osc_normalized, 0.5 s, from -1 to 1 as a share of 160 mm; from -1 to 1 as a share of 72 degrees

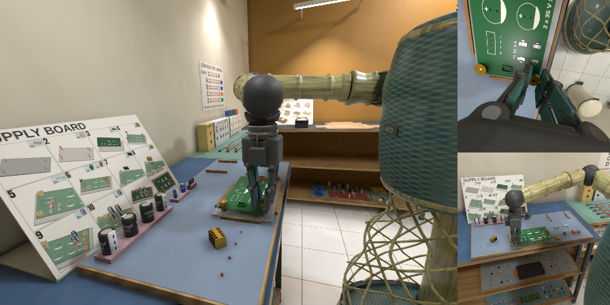R 586 182 72, 0 0 -100, -93 37 0, 17. Base. Camera 627 648 300, 7 -97 -24, -100 -6 -5

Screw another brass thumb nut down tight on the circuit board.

[-0.001, 0.002, -0.033, 0.000, 0.000, 0.000, 0.78, 0.000, 0.000, 0.000]
